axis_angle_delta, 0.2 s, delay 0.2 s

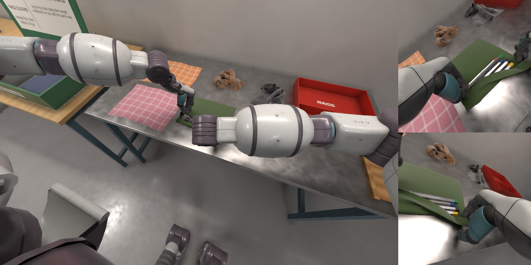R 525 72 24, 1 1 -100, 90 -43 1, 40, tips 22 29 152, 29 87 154, 6 92 154. L 591 280 51, -30 -7 -95, -92 28 27, 0, tips 21 -57 150, 26 -69 154, 5 -66 153. Base. Head 24 57. Camera 197 29 584, 49 22 -84, 41 -91 0

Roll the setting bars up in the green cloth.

right position: -0.2 0.2 0.1; rotation: -0.37 0.93 -0.09 0.1; gripper: 3.4; thumb: 0.0 0.1 0.0; index: 0.0 -0.3 0.0; middle: 0.0 -0.8 0.0
left position: 0.0 0.0 0.0; thumb: 0.4 -2.1 -0.9; index: 0.2 2.0 -0.9; middle: 0.1 0.7 -0.3
head: -0.1 0.0
